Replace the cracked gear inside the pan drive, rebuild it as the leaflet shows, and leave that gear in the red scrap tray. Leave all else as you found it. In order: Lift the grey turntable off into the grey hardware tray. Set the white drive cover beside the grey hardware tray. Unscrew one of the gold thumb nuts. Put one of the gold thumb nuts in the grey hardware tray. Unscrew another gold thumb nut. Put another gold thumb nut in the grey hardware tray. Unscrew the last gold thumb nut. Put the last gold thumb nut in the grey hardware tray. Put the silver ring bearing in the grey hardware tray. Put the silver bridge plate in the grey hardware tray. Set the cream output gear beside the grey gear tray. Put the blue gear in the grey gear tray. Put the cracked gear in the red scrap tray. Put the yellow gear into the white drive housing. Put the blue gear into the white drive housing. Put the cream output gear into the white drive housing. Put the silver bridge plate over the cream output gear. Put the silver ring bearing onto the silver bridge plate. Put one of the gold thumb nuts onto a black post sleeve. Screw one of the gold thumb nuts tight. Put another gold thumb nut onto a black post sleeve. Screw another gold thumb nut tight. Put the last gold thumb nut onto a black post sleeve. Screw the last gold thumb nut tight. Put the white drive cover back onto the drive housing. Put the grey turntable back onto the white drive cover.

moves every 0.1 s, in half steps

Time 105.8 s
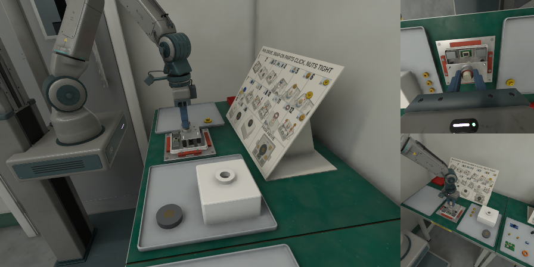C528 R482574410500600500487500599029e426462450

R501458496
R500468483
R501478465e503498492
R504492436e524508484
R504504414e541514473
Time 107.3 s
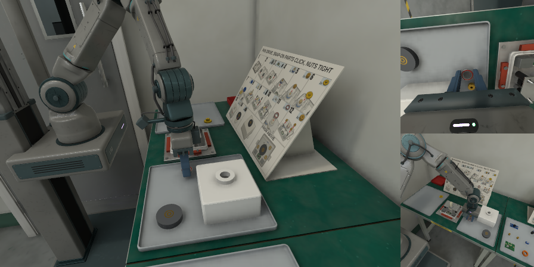C528 R484592369500600500488500599029e451476428

R500512500
hold
R500502500
hold
hold
R500502500500500500514
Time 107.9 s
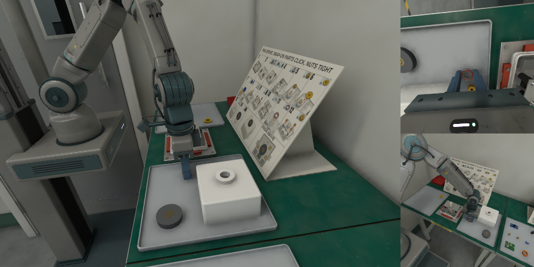C528 R484593369500600500488500599029e452477428

hold
hold
hold
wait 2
R500484500
R500466503
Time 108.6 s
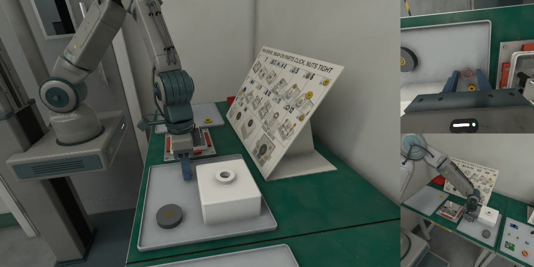C528 R484591369500600500488500599043e451477428

R499440516
R500422531
R497418557
R496428578e434458555
R496442592e432464557
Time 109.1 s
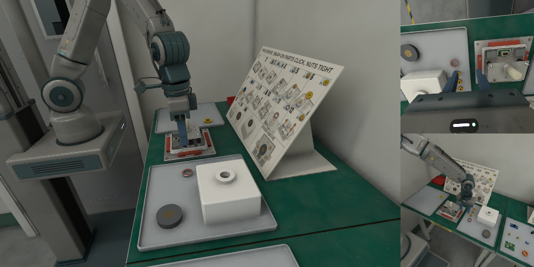C528 R483572384500600500488500599043e437466438

R496454600e434468550
R497470605e438474543
R497484602e446482537
R497506576e470494527
R497524548e496504518
